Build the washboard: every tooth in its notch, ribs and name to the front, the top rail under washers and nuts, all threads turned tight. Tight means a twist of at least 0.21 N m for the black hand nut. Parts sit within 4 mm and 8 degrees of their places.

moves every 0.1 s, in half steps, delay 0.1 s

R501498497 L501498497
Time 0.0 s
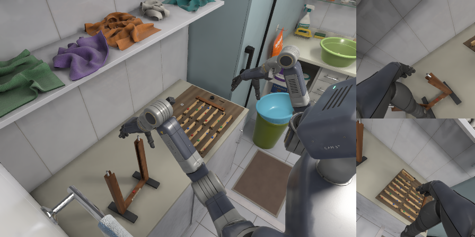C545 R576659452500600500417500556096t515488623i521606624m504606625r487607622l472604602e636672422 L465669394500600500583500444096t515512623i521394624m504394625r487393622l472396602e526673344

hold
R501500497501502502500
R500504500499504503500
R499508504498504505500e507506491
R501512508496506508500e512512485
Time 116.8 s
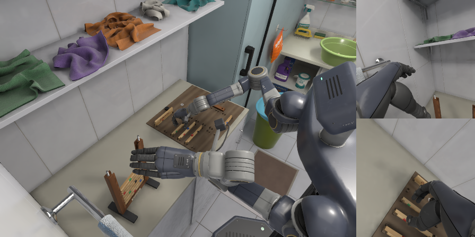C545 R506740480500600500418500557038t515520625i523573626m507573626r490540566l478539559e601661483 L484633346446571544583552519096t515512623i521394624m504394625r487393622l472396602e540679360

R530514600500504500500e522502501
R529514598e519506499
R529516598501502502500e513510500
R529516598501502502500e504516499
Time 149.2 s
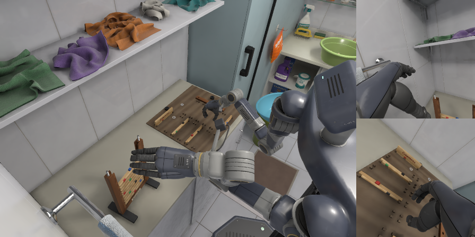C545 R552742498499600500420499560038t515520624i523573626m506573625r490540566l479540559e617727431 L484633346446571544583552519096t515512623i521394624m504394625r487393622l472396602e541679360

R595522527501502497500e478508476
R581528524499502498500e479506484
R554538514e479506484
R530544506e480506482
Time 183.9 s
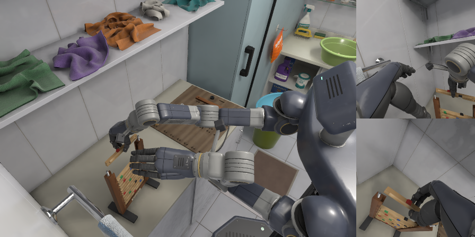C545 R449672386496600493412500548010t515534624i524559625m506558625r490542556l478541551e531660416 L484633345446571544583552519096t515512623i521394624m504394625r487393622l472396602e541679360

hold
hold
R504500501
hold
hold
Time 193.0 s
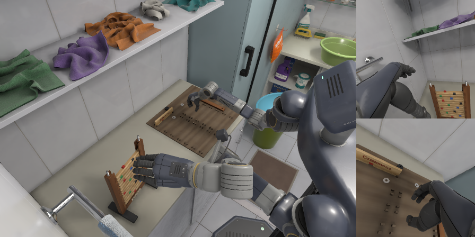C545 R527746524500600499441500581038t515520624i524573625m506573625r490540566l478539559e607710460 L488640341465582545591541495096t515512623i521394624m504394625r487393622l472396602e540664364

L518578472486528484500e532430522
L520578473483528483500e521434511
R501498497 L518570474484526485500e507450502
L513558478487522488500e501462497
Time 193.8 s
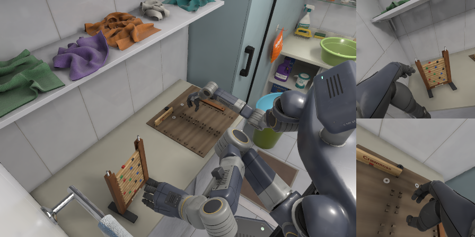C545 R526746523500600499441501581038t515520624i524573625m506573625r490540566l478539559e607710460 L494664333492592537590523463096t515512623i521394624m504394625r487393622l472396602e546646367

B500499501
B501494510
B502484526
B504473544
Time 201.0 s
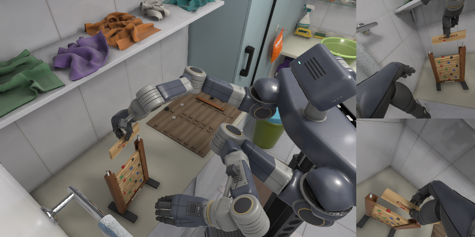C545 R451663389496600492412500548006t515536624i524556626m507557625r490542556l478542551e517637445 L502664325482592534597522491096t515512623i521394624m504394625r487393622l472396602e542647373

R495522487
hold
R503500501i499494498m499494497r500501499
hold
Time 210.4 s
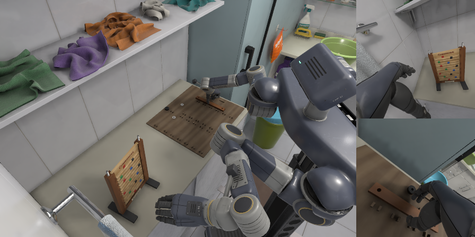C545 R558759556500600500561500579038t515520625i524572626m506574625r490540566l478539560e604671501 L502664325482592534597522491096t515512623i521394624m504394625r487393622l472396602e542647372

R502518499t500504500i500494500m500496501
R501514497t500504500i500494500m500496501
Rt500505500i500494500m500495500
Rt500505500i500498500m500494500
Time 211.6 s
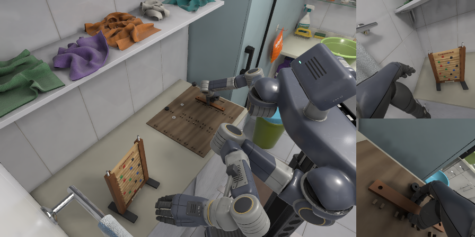C545 R558763556500600500561500579023t515527624i524564626m506565625r490540563l479539556e603674500 L502664325482592534597522491096t515512623i521394624m504394625r487393622l472396602e542647373

Rr500500497l500500498
R501494497r500500497l500500498
R499474496
R495452491500498500500r500501497l500501498e508472504
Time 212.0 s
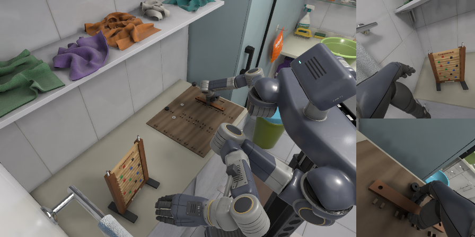C545 R558762555500600500561500579023t515527624i524564626m506565625r490540559l479539554e603674500 L502664325482592534597522491096t515512623i521394624m504394625r487393622l472396602e542647373

R476438470500488500500e508460505
R457432452500478500500e508456505
R448434440500472500500e500460506
R442438436499468498500r499501499l500501499e498460505
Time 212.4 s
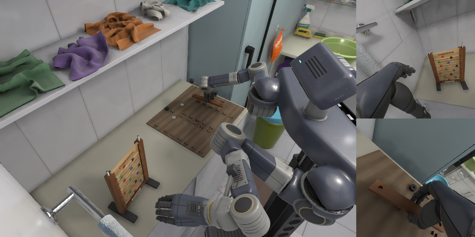C545 R551749548500600500552500586023t515527624i524564626m506565625r490541557l479540552e605666501 L503664325482592534597523491096t515512623i521394624m504394625r487393622l472396602e542646373

R439442433499466498500e491464505
R439442433500468500500e481466505
R439440433500468500500r500502499l500501500
R439440433500468500500
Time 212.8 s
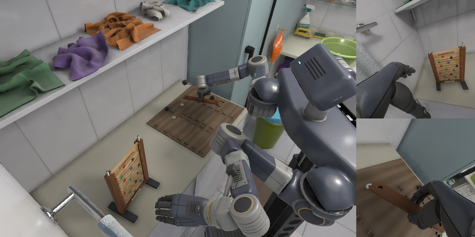C545 R537735534501600501529499596023t515527624i524564626m506565625r490542556l478541551e603658502 L502663325482592534597523491096t515512623i521394624m504394625r487393622l472396602e542647372

R440444430499468498500
R440442430499468498500e467468503
R443442431500468500500e467468502
R442442430500468500500e464466500
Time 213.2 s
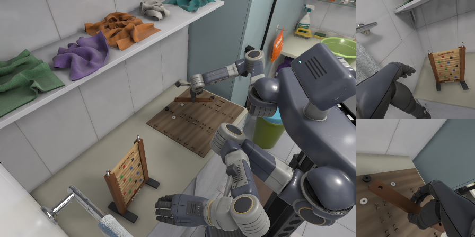C545 R524723519502600501504499600023t515527624i524564626m506565625r490543556l478542551e597651503 L502664325482592534597522491096t515512623i521394624m504394625r487393622l472396602e542646373

R446440428499468498500
R447442426499468498500
R449442425500468500500
R450442422498468501500e457474494
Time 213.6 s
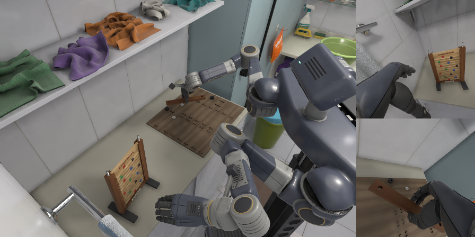C545 R511711503503600502480499598023t515527624i524564626m506565625r490543556l478542551e589644503 L502664325482592534597522491096t515512623i521394624m504394625r487393622l472396602e542647373

R452444422498468501500e454472491
R454444421500468500500e450484491
R457444418499468498500e449502493
R459444417499468498500e444512493
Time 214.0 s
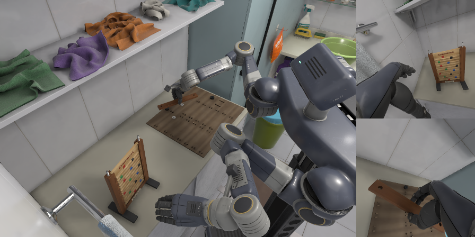C545 R500698486503600503456499590023t515527624i524564626m506565625r490543556l478542551e579639501 L502664325482592534597523491096t515512623i521394624m504394625r487393622l472396602e542646373

R461444416500468500500e440508488
R461444416500468500500e435514485
R463444416500468500500e432518482
R463446416500468500500e427518476
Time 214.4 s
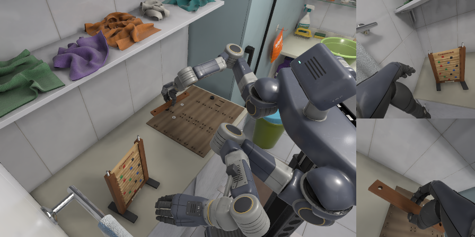C545 R491686467503600503436499577023t515527624i524564626m506565625r490543556l478542551e566641499 L502664325482592534597522491096t515512623i521394624m504394625r487393622l472396602e542646373

R462446414500468500500e422516467
R462446414499468498500e419516459
R460450413499468498500e422516456
R459458411500470500500e426506448
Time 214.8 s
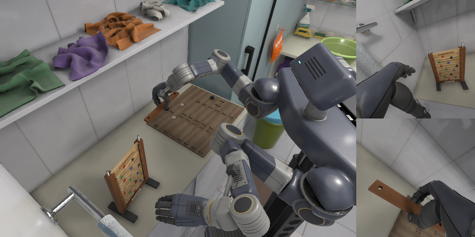C545 R483676451503600504421500561023t515527624i524564626m506565625r490543556l478542551e550645493 L502664325482592534597522491096t515512623i521394624m504394625r487393622l472396602e542646373

R458466409501482502500e427496439
R455474406501492502500e430482430
R452486405e438468425
R452494405e450456422
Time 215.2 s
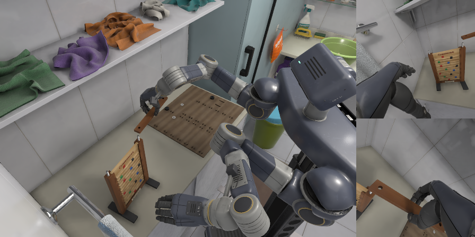C545 R472668429503600505412500548023t515527624i524564626m506565625r490543556l478542551e534644479 L502664325482592534597522491096t515512623i521394624m504394625r487393622l472396602e542646373

R452496405e455460417
R452496405e454480410
R452498405e456494403
R452498405e464498400
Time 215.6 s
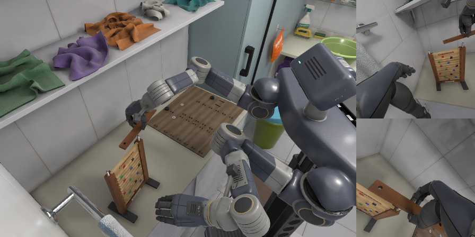C545 R462668410503600505412500548023t515527624i524564626m506565625r490543556l478542551e523636461 L502664325482592534597523491096t515512623i521394624m504394625r487393622l472396602e542646373

R454500408e472500400
R459506417e480502405
R472520440
R484528468
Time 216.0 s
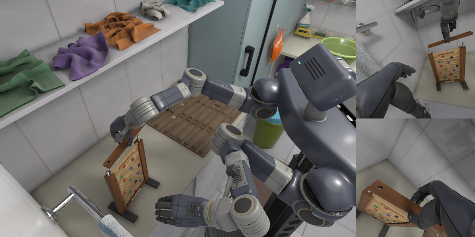C545 R450669388503600505412500548023t515527624i524564626m506565625r490543556l478542551e517635439 L502664325482592534597522491096t515512623i521394624m504394625r487393622l472396602e542647373

R494520489
hold
hold
hold
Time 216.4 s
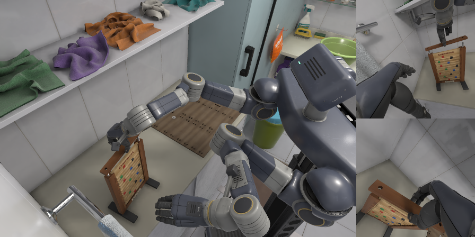C545 R448673386502600505412500548023t515527624i524564626m506565625r490543556l478542551e515638434 L502664325482592534597522491096t515512623i521394624m504394625r487393622l472396602e542647373

R504502499501500504500
R502506499502502506500
R501508502
R503506501
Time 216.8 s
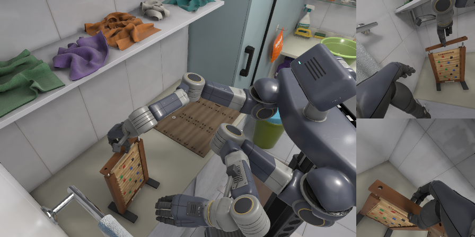C545 R448674386500600505413497549023t515527624i524564626m506565625r490543556l478542551e515638434 L502664325482592534597523491096t515512623i521394624m504394625r487393622l472396602e542647373

R504506501
R504506501
R503506501
R502506499
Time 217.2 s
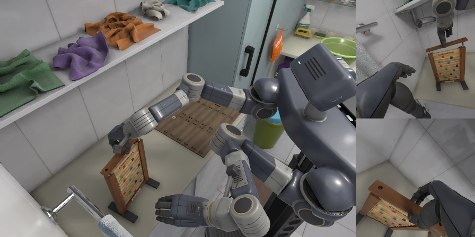C545 R448675386500600505413497549023t515527624i524564626m506565625r490543556l478542551e515639435 L502664325482592534597522491096t515512623i521394624m504394625r487393622l472396602e542647373

hold
R504500499
hold
hold
R503498501499500503500
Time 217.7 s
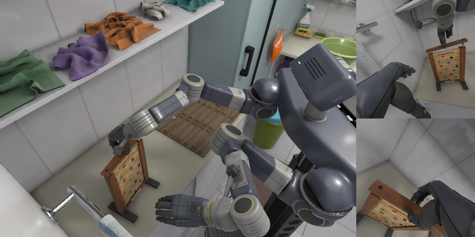C545 R448676386500600505413497549023t515527624i524564626m506565625r490543556l478542551e515640435 L502664325482592534597522491096t515512623i521394624m504394625r487393622l472396602e542647373

hold
R504500501496500501500
R504502499496500501500
R503502501496500501500
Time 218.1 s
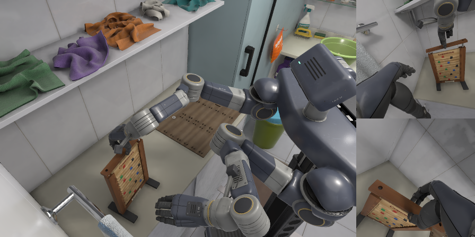C545 R448677386499600504413497549023t515527624i524564626m506565625r490543556l478542551e515640436 L502664325482592534597522491096t515512623i521394624m504394625r487393622l472396602e542647373

R503502501496500501500
R504504501497500503500
R504504501497500503500
hold
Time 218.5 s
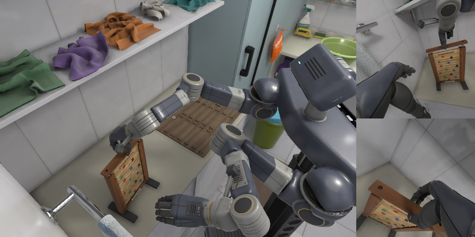C545 R448678386497600501413497549023t515527624i524564626m506565625r490543556l478542551e515641438 L502664325482592534597522491096t515512623i521394624m504394625r487393622l472396602e542647373

R503498501498500501500
hold
hold
R502506499t501518495i499490497m499492496
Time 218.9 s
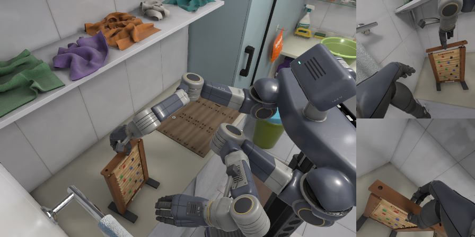C545 R448678386497600500413497549023t515527624i524564626m506565625r490543556l478542551e515641439 L502664325482592534597522491096t515512623i521394624m504394625r487393622l472396602e542647373

R502514499
R504516499
R504514501
R503514501
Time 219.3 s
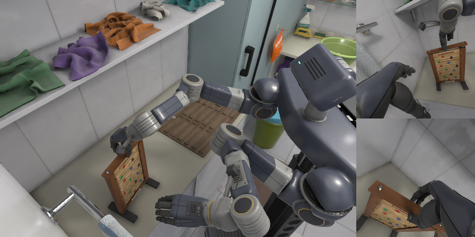C545 R448680386497600500413497549023t515527624i524564626m506565625r490543556l478542551e515643439 L502664325482592534597522491096t515512623i521394624m504394625r487393622l472396602e542647373

R502512499
R504506499
R504502499
hold
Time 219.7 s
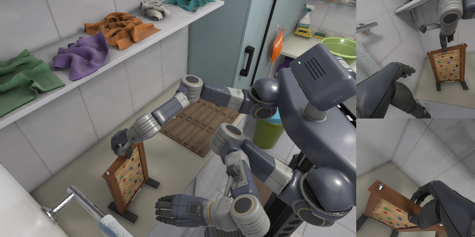C545 R448683386497600500413497549023t515527624i524564626m506565625r490543556l478542551e515644440 L502664325482592534597522491096t515512623i521394624m504394625r487393622l472396602e542647373

hold
R502500499t501509498i500495499m500496499
R502498499t500501500i500499500m500499500
Rt500498500i500502500m500501500
R504496499t500497500i499503500m500503500
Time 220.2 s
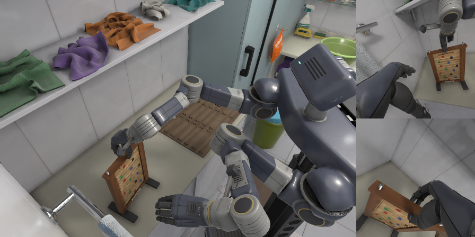C545 R448683386497600500413497549024t515526624i525565626m506565625r490543556l478542551e515645440 L502664325482592534597523491096t515512623i521394624m504394625r487393622l472396602e542647373

R504488499t500497500i500504500m500504500
R502476499t500494500i500509500m500508500r500499502l500499501
R503464501t500496500m500506500r500500504l500500503e502480493
R503454501r500499504l500499504e503474490
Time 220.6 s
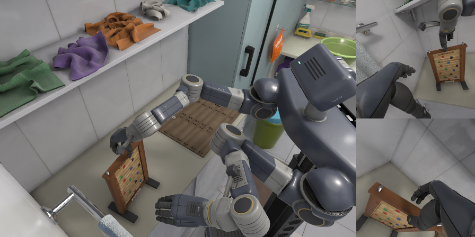C545 R448681386497600500413497549033t514522625i524570626m506570625r490543556l478542551e515643439 L502664325482592534597522491096t515512623i521394624m504394625r487393622l472396602e542647373

R502454499i500501499r500497504l501497504e504474488
R504460499t501500500m501501500r500497504l501498505
R504474501r500499504
Rr500501503
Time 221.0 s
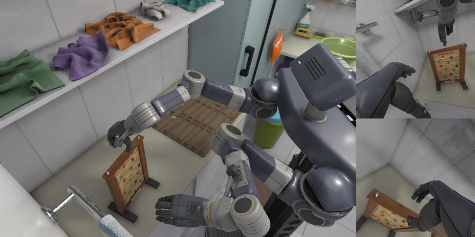C545 R448671386497600500413497549040t514519624i524574625m506574625r490540562l478539556e516638438 L503664325482592534597523491096t515512623i521394624m504394625r487393622l472396602e542646373

R502498499r500500502l500500502
Rr500500502
hold
Rt500497501i499505502m499496498l501500500
Rt500487501i497515502m498483488
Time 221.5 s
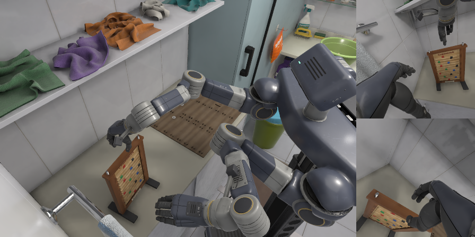C545 R448670386497600500413497549040t515519624i524574625m507574625r490540566l478539560e516637438 L502664325482592534597522491096t515512623i521394624m504394625r487393622l472396602e542646373

Rt500477500i494524500m499470468
Rt500474498i493522498m500475458
Rt500480497i494516496m501488464
Rm501498485
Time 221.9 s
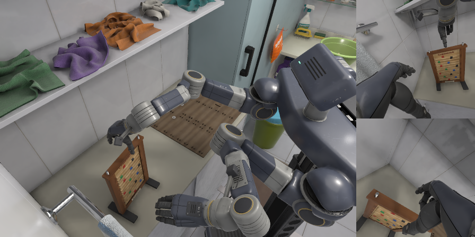C545 R448670386497600500413497549063t515495625i517601626m505544587r490540566l479539560e516637438 L502664325482592534597523491096t515512623i521394624m504394625r487393622l472396602e542646373

Rt500496499m501499494
Rm500500497
hold
hold
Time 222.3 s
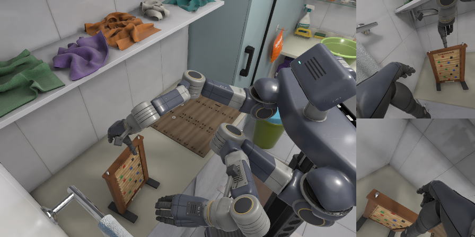C545 R448670386497600500413497549070t515488623i515601625m506543575r490540566l479539560e516637438 L502664325482592534597522491096t515512623i521394624m504394625r487393622l472396602e542646373

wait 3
R515498524t500510501i500496500
R529498551t500516501i500489500
R543500576t500515498
R552500590t500512492e527502592
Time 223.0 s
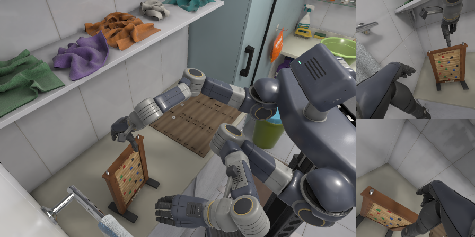C545 R451670391496600500413497549058t515497624i515595627m506544575r490540566l479539560e517638444 L502664324482592534597522491096t515512623i521394624m504394625r487393622l472396602e542646373

R555498597499500498500t501513485i500492488e538500597
R554498595t501510485i501488482e545504594
R551506594t501511490i501490484
R550512595501500497500t501510495i501491492
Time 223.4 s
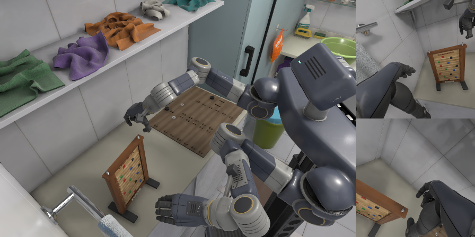C545 R462670412496600499413497549033t516514611i516581616m506544575r490540566l479539560e525638466 L503663325482592534597523491096t515512623i521394624m504394625r487393622l472396602e542646373

R545524594t500503499i500499498
R538536593t500502499i501495499m500500498r500500499l500500499
R533544590t500501500i500495500m501500500r500499500l500501500
R532548588i500495500r500500501l500500501
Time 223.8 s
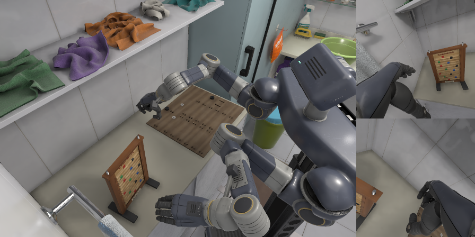C545 R471675431497600500413498549023t517521607i516575607m506544575r490540566l479539560e538645484 L502664325482592534597522491096t515512623i521394624m504394625r487393622l472396602e542646373

R532552588t500502500m500500501r500500501l500500501
R530552589t500500499i500499500e579542546
R530552589t500504499i501495499m500500498r500500498l500500498e580550537
R530550587499498498500t500499500i500499500m500500499r500500499l500500499
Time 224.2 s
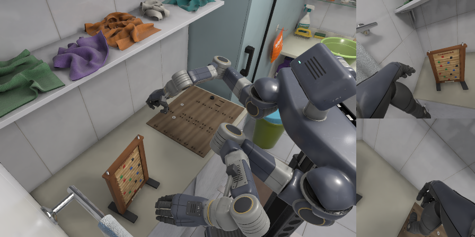C545 R477686451498600500413498549018t517523606i517570607m506544574r490540566l479539560e555655497 L502664325482592534597522491096t515512623i521394624m504394625r487393622l472396602e542646373

R530552587t500503500i500496499m500500498r500500498l500500498
R530552589502500499500t500499501i499503501m500500501r500500501l500500501
R530552587e578538510
R530554587e576534504
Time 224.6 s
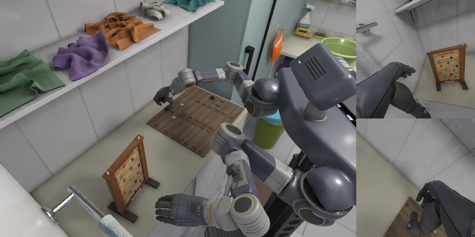C545 R484699474499600500412499548015t517525606i517567607m506544573r490540565l478539559e574667502 L502664325482592534597522491096t515512623i521394624m504394625r487393622l472396602e542646373

R530554587i500501500e568530499
R530554587500500500500
R530554587
R532554586
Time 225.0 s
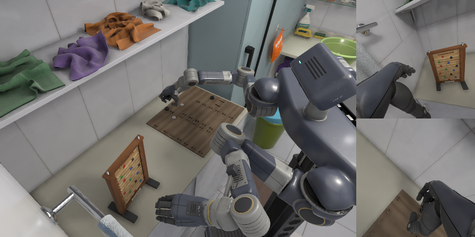C545 R490712493499600500412499548018t517524607i517570608m506544574r490540566l478539560e590674502 L503664325482592534597522491096t515512623i521394624m504394625r487393622l472396602e542646373

R529554585e541522489
R529556585
R529556585502500499500
R529556585
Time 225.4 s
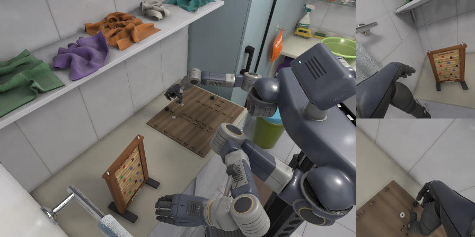C545 R497724513499600500412499548018t517524607i517570608m506544574r490540566l478539560e599680499 L502664325482592534597522491096t515512623i521394624m504394625r487393622l472396602e542646373

R529554585e506516493
R529556585500500500500e501512496
R529556585
R529556585
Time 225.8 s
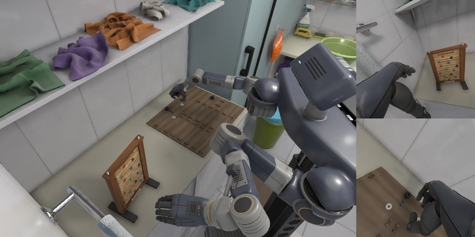C545 R502736530500600500412500548018t517524607i517570608m506544574r490540566l478539560e601684498 L502664325482592534597522491096t515512623i521394624m504394625r487393622l472396602e542647373

R528558581502500499500
R527560573
R518560549
R511554524
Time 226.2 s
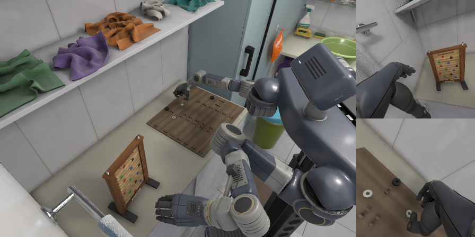C545 R508749548500600499412501548018t517524607i517570608m506544574r490540566l478539560e596689496 L502664325482592534597523491096t515512623i521394624m504394625r487393622l472396602e542646372

R505532507e484508497
R502508499
hold
R503498497
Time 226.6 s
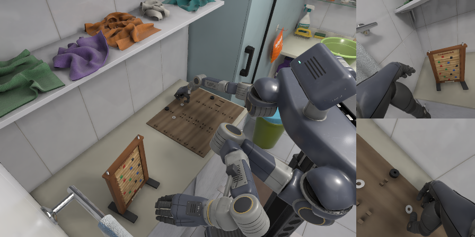C545 R509759554500600500412500548018t517524607i517570608m506544574r490540566l478539560e592691495 L502664325482592534597522491096t515512623i521394624m504394625r487393622l472396602e542646372

hold
hold
hold
R499496498
hold
